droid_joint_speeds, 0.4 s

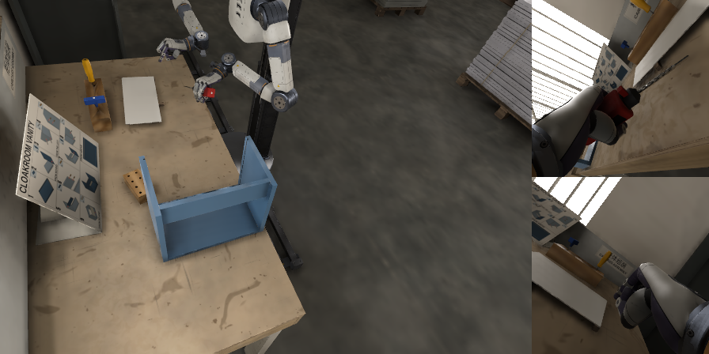R joints 51 38 -111 123 -43 -92 106, 459 -84 972, 71 6 -71, 70 6 71, 0, tips 21 44 80, 17 48 124, 6 43 74, -10 40 66, -22 39 60. L joints -13 26 -54 127 -62 -91 57, 343 179 916, 33 47 -82, -90 -11 -43, 1, tips 13 -36 121, 20 -56 123, 5 -47 121, -12 -50 120, -27 -83 109. Torso joints 817. Base. Camera 710 1360 1888, -37 -53 -76, -90 40 16

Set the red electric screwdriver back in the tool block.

[0.00, 0.00, 0.00, 0.00, 0.00, 0.00, 0.00, 1.00, 0.000, 0.000, 0.000, 0.000, 0.000, 0.000, 0.000, 0.000, 0.000, 0.000, 0.000, 0.000, 0.000, 0.000, 0.000, 0.27, 0.10, -0.01, -0.07, 0.07, 0.31, -0.23, 1.00, 0.000, 0.000, 0.000, 0.000, 0.000, 0.000, 0.000, 0.000, 0.000, 0.000, 0.000, 0.000, 0.000, 0.000, 0.000, 0.000, 0.000, 0.000, 0.000]
